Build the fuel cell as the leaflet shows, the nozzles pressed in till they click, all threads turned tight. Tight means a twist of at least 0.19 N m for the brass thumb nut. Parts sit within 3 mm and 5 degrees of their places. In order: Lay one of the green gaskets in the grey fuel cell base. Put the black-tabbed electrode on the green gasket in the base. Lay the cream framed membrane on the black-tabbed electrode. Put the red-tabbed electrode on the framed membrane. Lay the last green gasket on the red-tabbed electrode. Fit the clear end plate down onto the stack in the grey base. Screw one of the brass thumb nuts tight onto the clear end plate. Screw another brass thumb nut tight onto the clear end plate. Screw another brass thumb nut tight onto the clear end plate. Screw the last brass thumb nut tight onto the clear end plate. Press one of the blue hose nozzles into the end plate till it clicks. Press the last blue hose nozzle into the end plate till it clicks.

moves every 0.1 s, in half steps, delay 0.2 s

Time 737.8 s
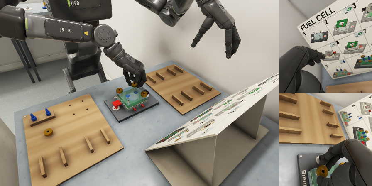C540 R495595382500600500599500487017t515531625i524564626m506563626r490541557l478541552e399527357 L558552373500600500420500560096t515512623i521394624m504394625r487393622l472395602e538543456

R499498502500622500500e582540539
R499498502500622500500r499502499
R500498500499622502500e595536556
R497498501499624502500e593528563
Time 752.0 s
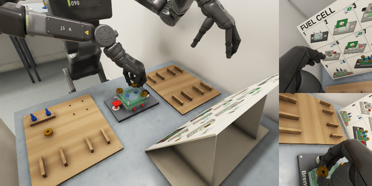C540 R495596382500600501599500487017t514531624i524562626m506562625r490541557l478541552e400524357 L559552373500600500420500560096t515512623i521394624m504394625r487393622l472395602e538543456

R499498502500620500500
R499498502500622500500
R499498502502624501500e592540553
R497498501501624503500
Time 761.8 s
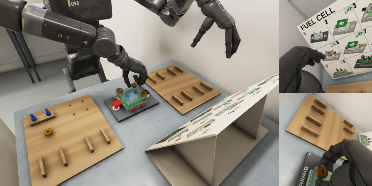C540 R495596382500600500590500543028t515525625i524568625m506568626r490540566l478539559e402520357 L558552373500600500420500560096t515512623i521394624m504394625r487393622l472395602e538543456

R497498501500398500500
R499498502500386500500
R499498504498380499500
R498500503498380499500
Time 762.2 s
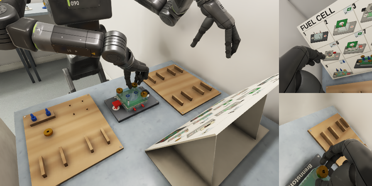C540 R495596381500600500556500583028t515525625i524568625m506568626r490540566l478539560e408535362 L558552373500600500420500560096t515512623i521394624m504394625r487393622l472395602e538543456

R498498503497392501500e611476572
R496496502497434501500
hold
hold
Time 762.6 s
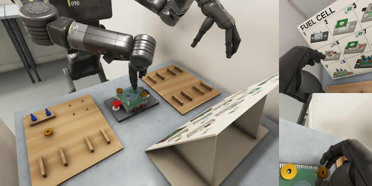C540 R495596382501600501479499598028t515525625i524568625m506568626r490540566l478539560e430535374 L559552373500600500420500560096t515512623i521394624m504394625r487393622l472395602e538543456

hold
hold
hold
Rt500505500i500496500m500496500
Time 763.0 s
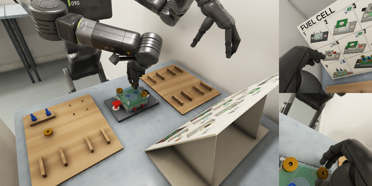C540 R495596382501600501469500595028t515525625i524568625m506568626r490540566l478539560e433533376 L558552373500600500420500560096t515512623i521394624m504394625r487393622l472395602e538543456

R497498501500504500500t500506500i500495500m500494500
R497498501500510500500t500506500i500495500m500494500
R497498501500524500500t500500499i500495500m500494500
R497498501500558500500i500494500m500499499
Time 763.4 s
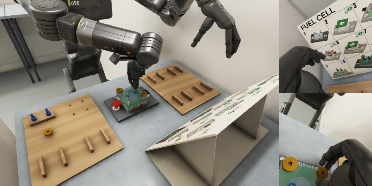C540 R495596382501600500469500595022t515528625i524565626m506565626r490540566l478539560e433533376 L559552373500600500420500560096t515512623i521394624m504394625r487393622l472395602e538543456

R496498499500594500500t500507498i500498499m500497498
R497498498501616498500t501515497i499497498m500496498r500500497l501501498e385510435
R497496498501620498500t503521495i498494497m500492497
R497496501503610499500i498491497m499491496r500500497l501500497e404484457
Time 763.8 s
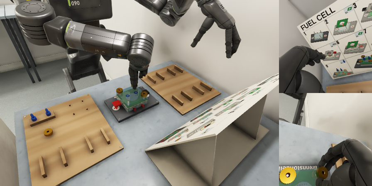C540 R495596382500600499505501600020t514527624i524562626m506562625r490540566l478539560e423536369 L559552373499600500420500560096t515512623i521394624m504394625r487393622l472395602e538543456

R496496502501600498500t503517495m499490496r500500497l500500498
R496496502501590498500r500500497l500500498e449456475
R498496503501578498500r500500497l500500498
R499496502501568498500e488448489
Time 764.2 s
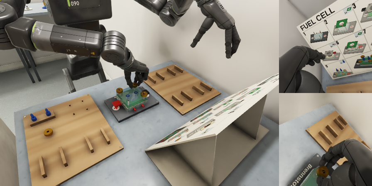C540 R495596382500600500573500569017t515531624i524563625m506563626r490540563l479540556e404533360 L558552373500600500420500560096t515512623i521394624m504394625r487393622l472395602e538543456

R498498503500564500500r500500497l501501498
R496498502500564500500
R498498503502566501500r500501497l500501498
R496498502502570501500
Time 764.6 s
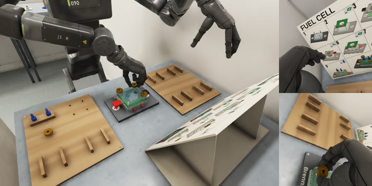C540 R495596382500600500597500525017t515531624i524563625m505562626r490540560l479540554e400523357 L558552373500600500420500560096t515512623i521394624m504394625r487393622l472395602e538543456

R497498501500574500500
R499498502500590500500i498490497r499501499l500501499e530538513
R499498502500608500500
R497498501500620500500e574540533
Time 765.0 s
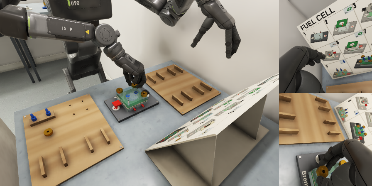C540 R495596382500600501598500478017t515531624i524563625m505563626r490541557l479541552e400527358 L559552373500600500420500560096t515512623i521394624m504394625r487393622l472395602e538543456

R497498501500622500500r500502499
R497498501499622502500e592536553
R497498501501624503500
R497498501501626503500e592522564
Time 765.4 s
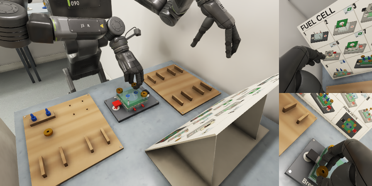C540 R495596382501600501555500417017t515531624i524563625m505562625r490542556l478542551e412535363 L558551373500600500420500560096t515512623i521394624m504394625r487393622l472395602e538543456

R496498499501614503500e576512559
R494498501501576503500
R494498501
R494498501500508500500
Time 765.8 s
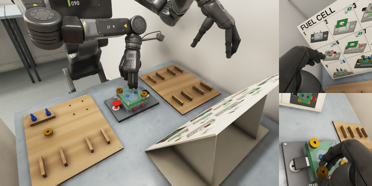C540 R495596382501600500475500403017t514530624i524562625m506562625r490543556l478542551e429540375 L559552373500600500420500560096t515512623i521394624m504394625r487393622l472395602e538543456

hold
hold
R496498502500490500500t503509498i499495499m500495498
R496498502500474500500t499500500i500499500m500499500e491472482
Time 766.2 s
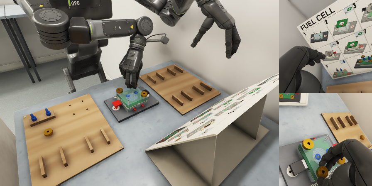C540 R495596382501600500461500408017t513530624i524562625m506562626r490543556l478542551e432541377 L558552373500600500420500560096t515512623i521394624m504394625r487393622l472395602e538543456

R496498499500438500500t500499500i500501500m500501500e471454461
R496498499500404500500t500498500i500501500m500502500
R496498502500386500500t500498500i500502500m500503500
R496496502500382500500t500498500i500503500m500503500
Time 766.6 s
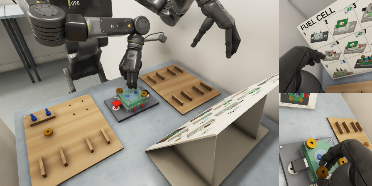C540 R495596382501600500480500402020t513528625i524563626m506563626r490543556l478542551e429536374 L559552373500600500420500560096t515512623i521394624m504394625r487393622l472395602e538543456

R497496501498380499500t500497500i500504500m500503500
R497498501498380499500e414464456
R499496502499382497500i500501500m500502500r500498502l500499502
R499496502501388498500t501500500r500499504l500498503e440454474
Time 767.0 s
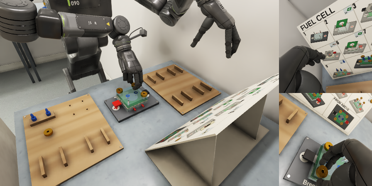C540 R495596382500600500556500417026t513526625i524567626m506567626r490543556l478542551e414530363 L558552373500600500420500560096t515512623i521394624m504394625r487393622l472395602e538543456

R497496501501404498500r500498507l501498506
R498496499499424497500t502501500l500500504
R500496500501436498500r500500504l500500503
R500498500501442498500r500500502l500500502
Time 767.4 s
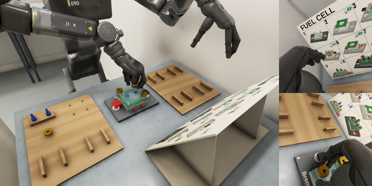C540 R495596382499600500598501479029t514525625i524568626m506569626r490541560l478540555e402521358 L558552373500600500420500560096t515512623i521394624m504394625r487393622l472395602e538543456

R500496500499444497500r500500502
R500496500498446499500
R500498500498446499500r500500501e494554501
R499498502500444500500r500499501l501499501e495576504
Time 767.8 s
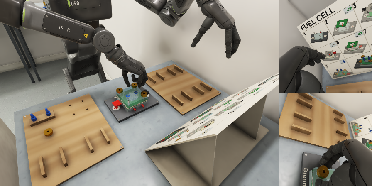C540 R495596382500600500598500521028t515525625i524568626m506569626r490541564l478540558e402515357 L558552373500600500420500560096t515512623i521394624m504394625r487393622l472395602e538543456

R494498501500456500500e498568506
R496498502501476498500
hold
hold
